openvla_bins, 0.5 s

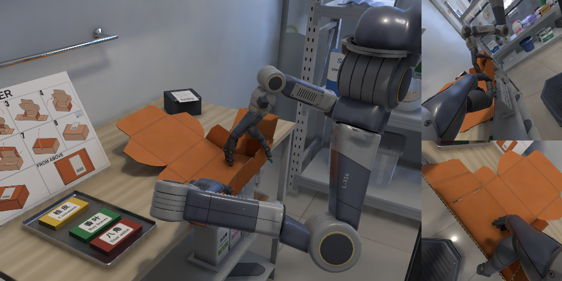R 115 51 1234, 27 93 24, -95 22 23, 96, tips 16 -9 123, 21 106 124, 4 107 125, -12 107 122, -28 103 103. L 11 173 976, 14 68 72, -38 71 -60, 0, tips 32 -78 94, 29 -110 121, 5 -40 64, -10 -37 59, -22 -38 55. Base. Camera 1372, 2 -90 -43

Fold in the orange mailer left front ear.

128 128 128 128 128 128 255 128 128 128 128 128 128 128 128 129 128 128 128 128 128 128 123 119 160 131 135 130 0 128 128 128 128 128 128 128 128 128 128 128 128 128 128 128 128 128 128
